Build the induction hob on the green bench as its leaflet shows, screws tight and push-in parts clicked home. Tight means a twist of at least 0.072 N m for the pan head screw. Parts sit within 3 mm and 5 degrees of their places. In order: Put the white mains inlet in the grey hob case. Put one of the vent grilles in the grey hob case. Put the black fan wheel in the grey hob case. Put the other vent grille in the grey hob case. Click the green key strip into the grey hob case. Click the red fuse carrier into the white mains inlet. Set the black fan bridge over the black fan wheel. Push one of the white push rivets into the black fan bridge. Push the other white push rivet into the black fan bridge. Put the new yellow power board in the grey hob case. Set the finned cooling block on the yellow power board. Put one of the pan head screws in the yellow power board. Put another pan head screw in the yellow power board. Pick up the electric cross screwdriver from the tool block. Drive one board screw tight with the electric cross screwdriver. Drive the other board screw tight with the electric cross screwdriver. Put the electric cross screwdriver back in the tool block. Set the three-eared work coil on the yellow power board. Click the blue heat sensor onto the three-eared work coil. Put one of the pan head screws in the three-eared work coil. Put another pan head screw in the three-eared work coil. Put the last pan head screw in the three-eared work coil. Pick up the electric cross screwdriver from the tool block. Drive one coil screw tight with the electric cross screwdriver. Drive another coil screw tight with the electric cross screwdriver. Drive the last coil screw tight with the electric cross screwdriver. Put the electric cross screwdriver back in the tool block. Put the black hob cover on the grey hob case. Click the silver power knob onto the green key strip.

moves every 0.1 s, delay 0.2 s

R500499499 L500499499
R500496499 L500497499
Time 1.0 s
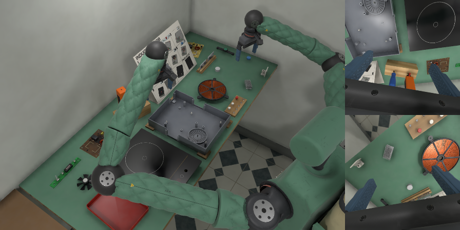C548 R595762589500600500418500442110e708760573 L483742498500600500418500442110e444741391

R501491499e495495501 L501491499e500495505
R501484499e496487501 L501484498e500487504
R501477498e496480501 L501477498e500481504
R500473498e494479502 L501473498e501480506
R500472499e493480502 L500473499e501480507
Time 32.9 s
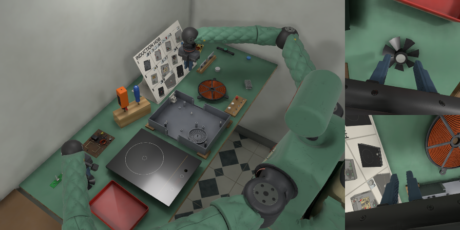C548 R524790601500600500583500444017e651738596 L400812433500600500444500417046e447736316

R537499553501500500505
R537500553
R537502552
R537504552
R537508553e508503499
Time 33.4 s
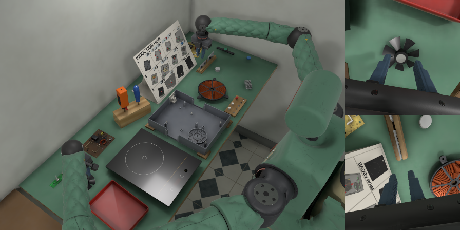C548 R542790629500600500583500444022e665738595 L400811433500600500444500417046e447736316

R535514549500499500505e506502499
R531520543
R521524529501500500497
R510523514
R503518503
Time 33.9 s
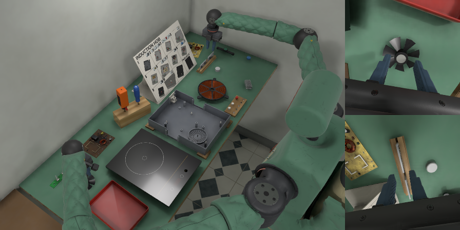C548 R558800653500600500583500445027e672740594 L401811433500600500444500417046e447736316

R501510500
hold
R500500498
hold
hold
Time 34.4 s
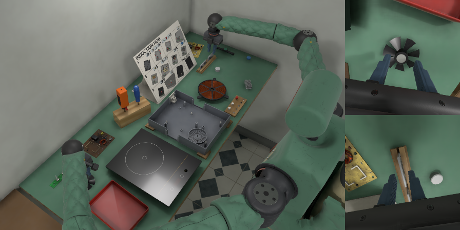C548 R559805653500600500583500444024e672742594 L401811433500600500444500417046e447736316

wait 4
R500497498
hold
R500498499
hold
hold
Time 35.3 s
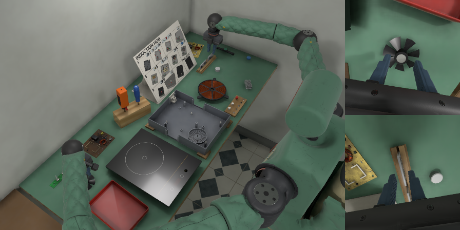C548 R559804653500600500583500444024e672742594 L400811433500600500444500417046e447736316

R501503500
R501508500
R501512500
R500512500
R500512499
R501511499
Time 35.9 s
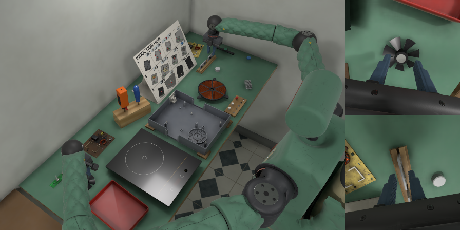C548 R559809653500600500583500444024e671744594 L400811433500600500444500417046e447736316

R501506499
hold
hold
R501498499500500500476
hold
hold
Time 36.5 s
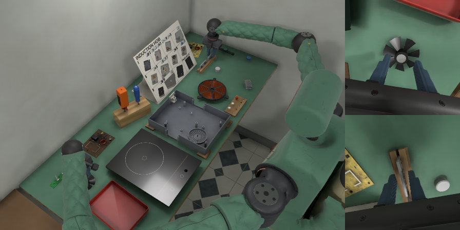C548 R559813653500600500583500444024e671745594 L401811433500600500444500417046e447736316

R500498499
hold
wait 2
R501487499
R500475498
R499460493500495500500
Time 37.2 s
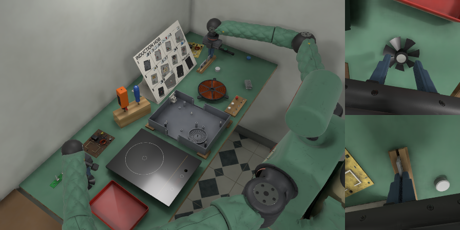C548 R559811653500600500583500444003e671744594 L400812433500600500444500417046e447736316

R497454484500490500500
R493453469500485500500e497487501
R489460454500481500500e498488501
R487471444499477500500e498491501
R487480439499475500500
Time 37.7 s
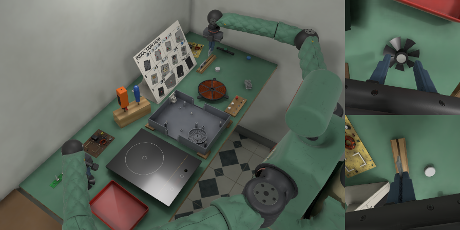C548 R556792645500600501591500458003e674738594 L401811433500600500444500417046e447736316

R486485438499474500500
R485489436499471500500
R485492438499470499500
R484494435500469500500e483499503
R485495437500470500500e482498503
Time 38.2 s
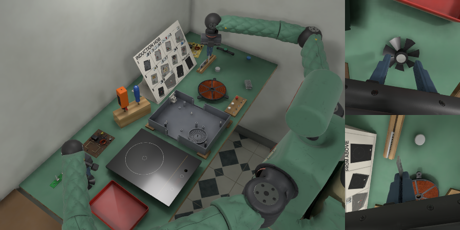C548 R549783610500600500600500510003e674736594 L400811433500600500444500417046e447736316

R485496435499470500500e479500504
R486498437499471500500e475501504 Le498500507
R485499437499472500500e473502504
R486502438499474500500e470504504
R485505438499477500500e466504503
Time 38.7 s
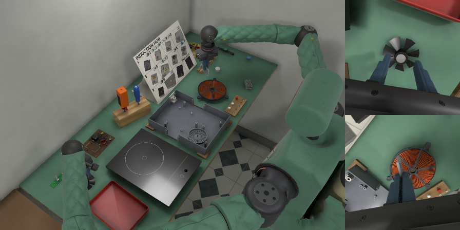C548 R542782581500600501584500554003e666735595 L400812433500600500444500417046e447735316

R486512440500480500500e464505503
R489520449500484500500e468509502
R493523466499488500500
R497524483499493500500
R500518495
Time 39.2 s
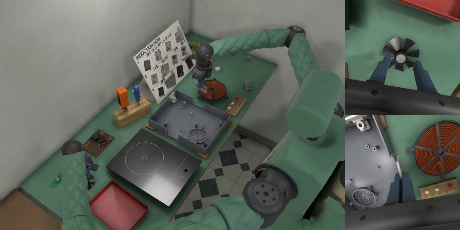C548 R535788552500600501559499581003e653738596 L400812433500600500444500417046e447736316

R502510499500499501500
R502504500
hold
hold
hold
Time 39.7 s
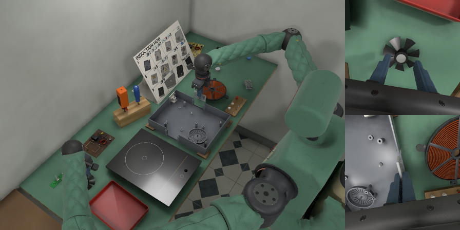C548 R535796549500600500555500583003e652741596 L400812433500600500444500417046e447736316

hold
hold
R502499501
hold
R502500501
hold
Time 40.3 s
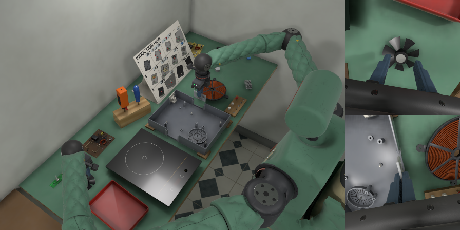C548 R535796550500600500555500583003e652741596 L400812433500600500444500417046e447736316

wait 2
R501499500
R501502500
R501504500
R501505500
R501505500
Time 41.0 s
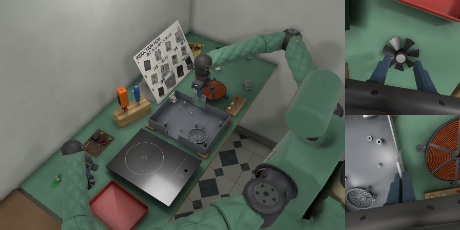C548 R535797550500600500555500583003e652741596 L400812433500600500444500417046e447736316

R502505500
R502505500
R502505500
R501505500
R501505500
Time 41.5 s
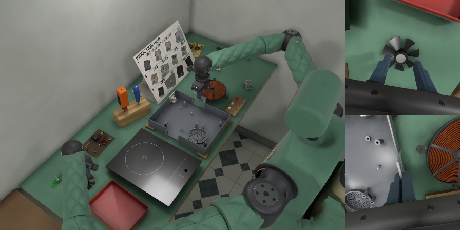C548 R535800550500600500555500583003e652743596 L400812433500600500444500417046e447736316

R501504500
R502504500
R502505500
R502505500
R501505500
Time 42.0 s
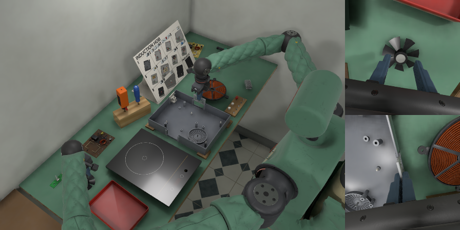C548 R535803550500600500555500583003e653744596 L400812433500600500444500417046e447736316

R501505500
R501505500
R502505500
R502505500
R502504500
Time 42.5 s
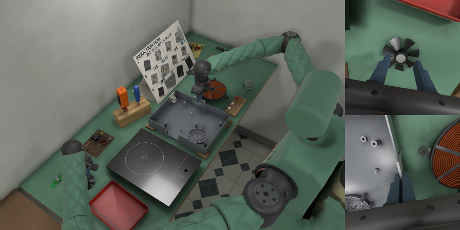C548 R535806550500600500555500583003e652745596 L400812433500600500444500417046e447736316

R502504500
R501505500
R501505500
R501504500
R502503500
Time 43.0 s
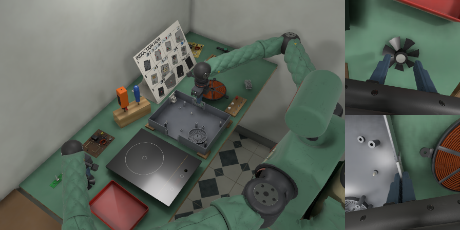C548 R535809550500600500555500583003e652747596 L400812433500600500444500417046e447736316

hold
hold
R502500501 L501503502
R501499500500500500515 L502507504
R501498500500500500511 L502509503
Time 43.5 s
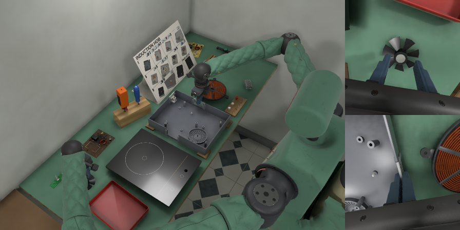C548 R535810550500600500555500583003e652747596 L400812433500600500444500417046e447736317

L501508501
R502498500 L501507500
Re495498500 L501505500
L501502500
hold
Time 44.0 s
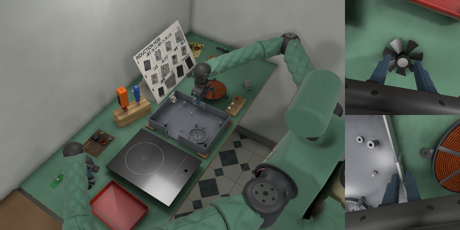C548 R535809550500600500555500583014e652747596 L400817434500600500444500417046e446738318

hold
L501498500500500500460
L501498500500500500460
L502498500500500500460
L502498500500500500460
L501498500500500500490
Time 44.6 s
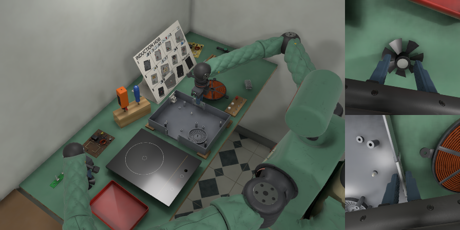C548 R535809550500600500555500583014e652746596 L400818434501600500444500417033e446738318

L501498500500500501490
L501498500500500501490
L501498500500500500500
hold
hold
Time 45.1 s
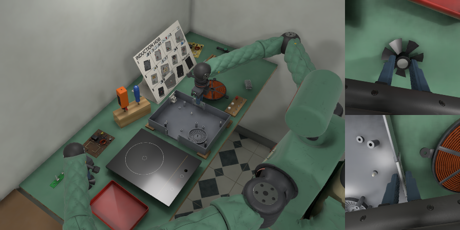C548 R535809550500600500555500583014e652746596 L400818434500600500444500417029e446738318

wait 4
L502498500
L502497501
L502497501
hold
hold
R501488500 L502487500
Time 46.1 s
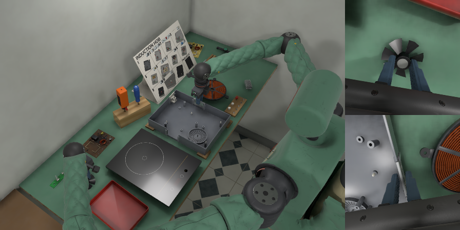C548 R535809550500600500555500583014e652746596 L401817434501600500444500417029e446738318

R501475501500501500500 L505474502500499500500
R503464508500505500500 L516462507500498500500
R505461519500511500505 L530458513500497500500
R507466538500519500500 L543461520500496500500
R509476553500525500504e517490499 L551470525500495500500e494491518
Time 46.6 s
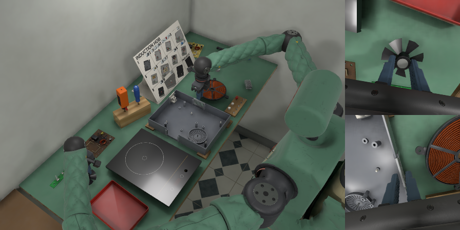C548 R535795555500600500564500577014e655742596 L408802438500600500447500415029e446734317

R510485563500530500500e518493500 L556480527499494500500e492491523
R510490565500534500500e515496499 L557483528500494500500e492493524
R511495564500537500500e512501498 L558488527500494499500e492494526
R511496565500539500503e509500499 L559488528500493499500
R511498565501539500500 L559490527500493499500
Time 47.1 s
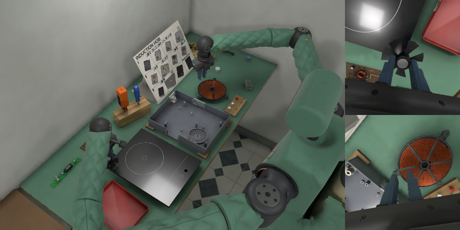C548 R540790587500600499596500529018e665738595 L437794452500600500457500410029e444730325

R510499566501539500505 L560490528500492500500
R510504564501536500500 L559493527500492500500
R510507563501533500500 L558494527500493499500
R510514560501530500500 L558494527500493499500e492495546
R509521554501526500500 L559495527500492500500e493494550
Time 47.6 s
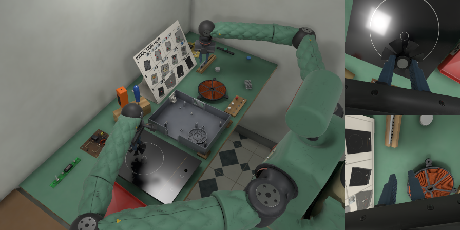C548 R544791618500600499595500470023e669739595 L464790466500600500468500405029e439727342

R506526534501517500500 L558495527500492500500e495495553
R502526516501510500500 L559497527500493499500e497496556
R500518503 L558497526501493499500
R499511499 L559498526501493500500
R500504498 L558500526500494500500
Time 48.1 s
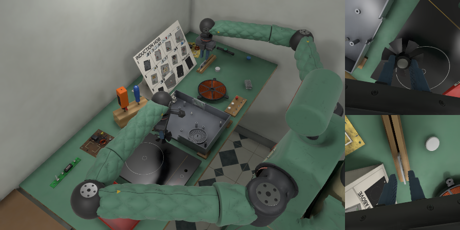C548 R546804634500600500583500444023e667742595 L497789482500600500483500402029e437723369

L559502527500494500500e509500568
L557506527501495499500e512502565
L554512525501496499500e514507562
L543522518500497500500
L529530512500497500500
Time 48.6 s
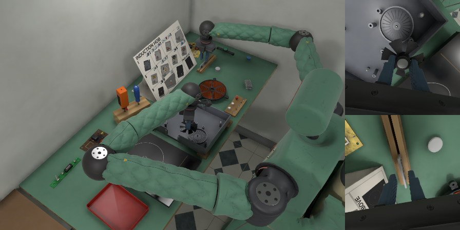C548 R546805634500600500583500445023e667743595 L523792496500600500491500400029e441722401

L513531505
L503526500
L500518498
L501511499
L501504499
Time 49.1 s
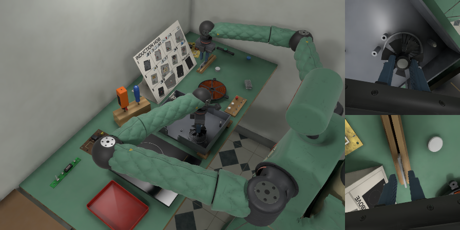C548 R546805634500600500583500445023e667742595 L530806499500600499494499400029e444731410

hold
L500499499
hold
hold
hold
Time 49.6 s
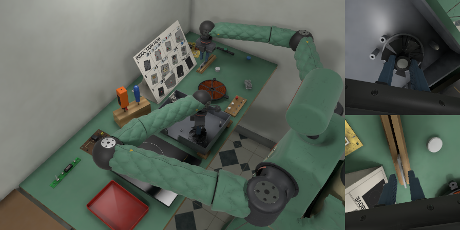C548 R546805634500600500583500445023e667742595 L531807499500600499494500400029e444732411

R499497498 L499498498
R499497497 L499498497
R499497497
L500499498
L500499499
hold
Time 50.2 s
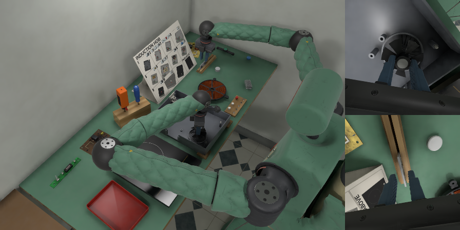C548 R546804634500600500583500445023e667742595 L530807499500600500494500400029e443732410

L500499499
L500501499
L500503499
L500505499
L501505498
L501505498
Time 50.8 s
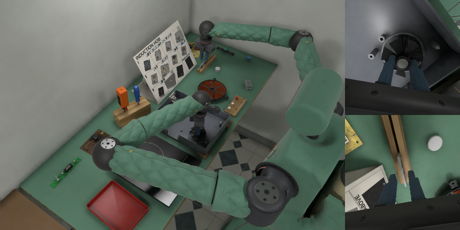C548 R546804634500600500583500445023e667742595 L530809499500600500494500400029e443733410

L500504499
L500505499
L500505499
L500505498e501502503
L500504498e500503501
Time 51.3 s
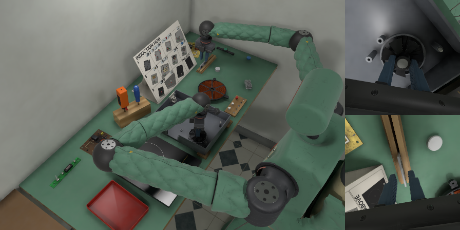C548 R546804634500600500583500445023e667742595 L530812499500600499494499400029e444735411

L501504499501500500500e500506502
L501505499e501508502
L500502500
L500505499
L500502499
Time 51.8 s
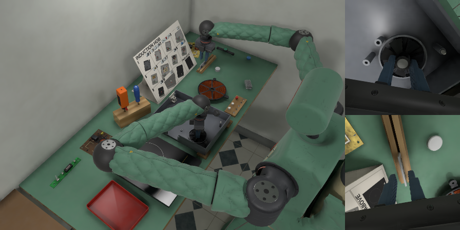C548 R546805634500600500583500445023e667743595 L530815499500600500494500400029e444736411

hold
hold
R499503499500501500500 L500500499
R499508498 L500499499500500500514
R500512498 L500499499500500500509
R500512499
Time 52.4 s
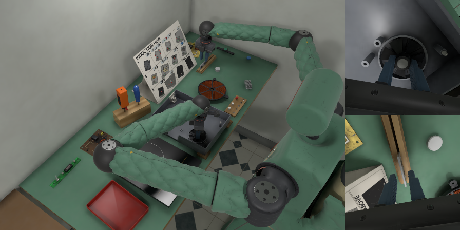C548 R546806634500600500583500444023e666743595 L530815499500600500494500400029e444736411

R500511499
R500509498
R501505498
hold
hold
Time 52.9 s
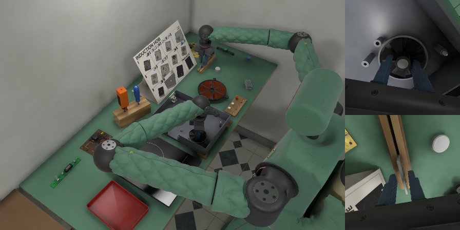C548 R545812634500600500583500444023e666745595 L530815499500600500494500400038e444736411

R500498499500500500477
hold
hold
hold
hold
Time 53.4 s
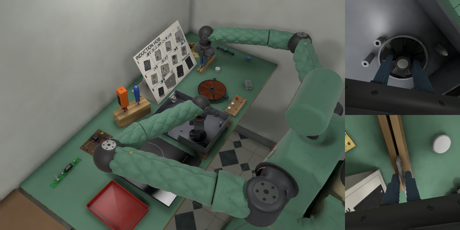C548 R546813634500600500583500444003e666746595 L530815499500600500494500400038e444736411

hold
R500486499 L500487498
R499474496500499500500 L500475498
R495465483500496500500 L500465499
R490465468500492500500e490488502 L497463497500499500500
R484470454500488500500 L481464493500497500500
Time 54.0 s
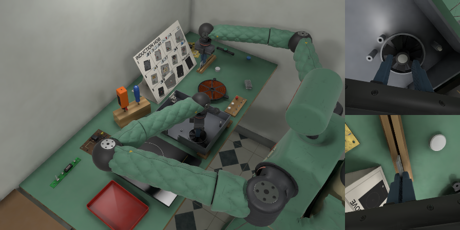C548 R544803630500600500585500447003e667743595 L530805499500600500494500400038e443731410

R480476444500485500500 L464470488500495500500e491485466
R478482438500483500500 L448478484500493500500e489489454
R478485438500482500500 L441486482500491500500e489496449
R478487437499480500500 L437492480500489500500e490503446
R478488438499478500500 L438494480500488500503e494503452
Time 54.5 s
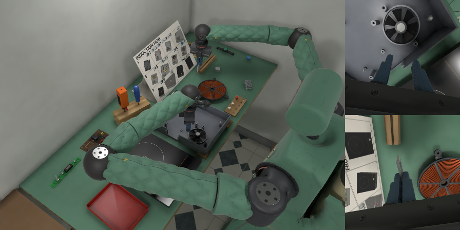C548 R534793601500600501596500473003e662739596 L507793492500600500506500400038e439724390

R479489437500477500500 L438497480500487500500e496504454
R478489436500476500500 L437498481500487500500e497506455
R478489437500475500500 L437499480500486501495e499506460
R478490438499475500500 L437499480500486501500e500506463
R479492437499476500500 L438500481500485501500e501505468
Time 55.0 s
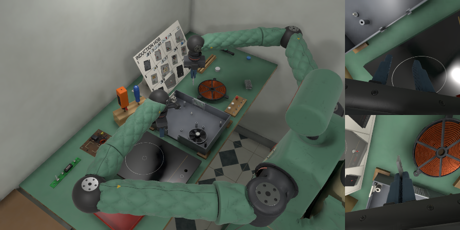C548 R524788572500600501599500512003e649737596 L478793483501600500527500404041e437725364

R478492436500476500500 L437501480500484500500e502505472
R478493436500476500500 L437502480500484500500
R478493436500477500500 L436502480500485501500
R479495438500478500500 L438502481500485501500
R479496438499479500500 L439502481500485501503e502503487
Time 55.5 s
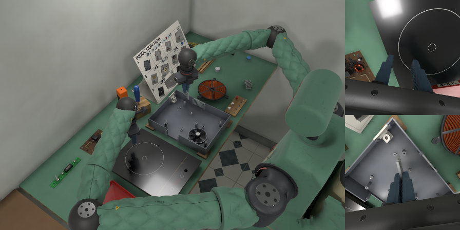C548 R513785539500600501586500552003e627736594 L445794473501600500552500414035e439727346

R479498437499480500500 L438503481500485501500
R479501437500482500500e443503483 L438503482500486501500
R480507441500485500500e447504482 L440504482500487500494
R482514445499487500500e450509480 L438505482500487501500
R489521463499491500500 L440508482500488501500
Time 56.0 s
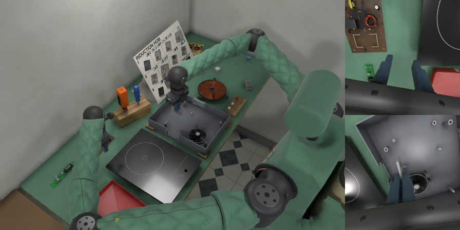C548 R502785507500600501563499578003e599736586 L412796462501600500572500431038e440728338

R495522481500494501500 L439508483500489501500
R499517494 L442513484500491501500
R501511499 L448518485500493501500
L466522490500495501500
R502501500 L481522495500497501500
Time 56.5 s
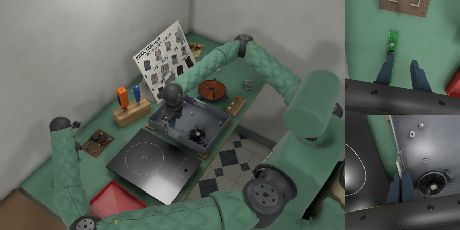C548 R498795496500600500556500583003e590741582 L382803453501600500583499445032e439733340

L495517499
L500510500500499501500e498504512
L502504500e498501511
Le498503510
hold
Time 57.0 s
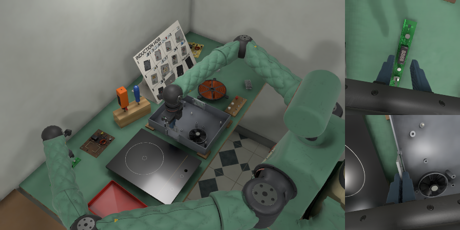C548 R499796496500600500556500583003e591741582 L377812451500600500585500448032e439735341

hold
hold
hold
R502498501 L502497501
R503499502 L503497502
hold
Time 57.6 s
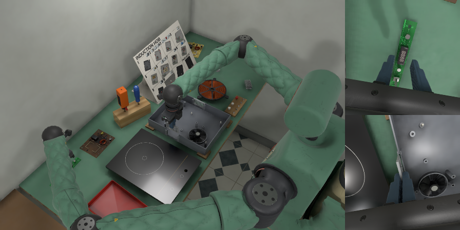C548 R499796496500600500556500583003e591741582 L377812451500600500585500448032e439735341

hold
hold
R501499499
R502501498
R503503498
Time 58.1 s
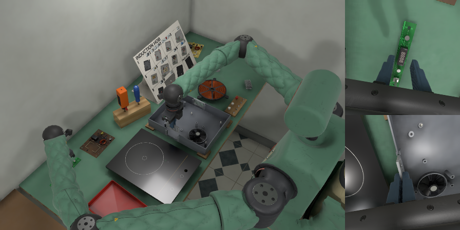C548 R499796496500600500556500583003e591741583 L377812452500600500585500448032e439735342

R502504499
R502504500
R501504500
R501505500
R501505500
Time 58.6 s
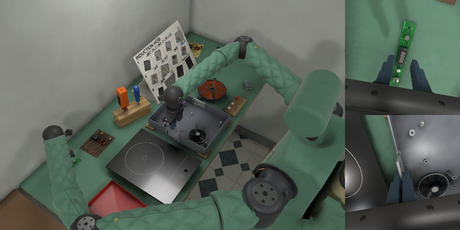C548 R499799496500600500556500583003e591743582 L377812452500600500585500448032e439735342

R502505500
R502504500
R502504500
R502505500
R502505500
